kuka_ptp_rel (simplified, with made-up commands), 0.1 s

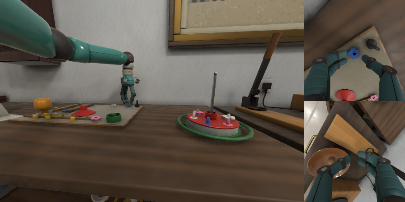R joints 131 66 -100 63 -56 68 134, 694 -243 160, 25 31 -92, 37 85 39, 15, tips 0 -17 145, 12 16 147, -12 16 147. L joints 92 76 -55 62 -93 95 -93, 597 467 44, -2 1 -100, -21 -98 0, 35, tips 0 26 145, 12 -25 146, -12 -25 147. Torso joints 366. Base. Head 31 10. Camera 172 48 145, 84 51 -17, 52 -85 0

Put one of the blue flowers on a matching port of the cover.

R: GRIP(15.3)
L: PTP_REL {A1 -0.64, A2 -0.09, A3 -0.05, A4 0.05, A5 -0.02, A6 -0.69, A7 -0.04}
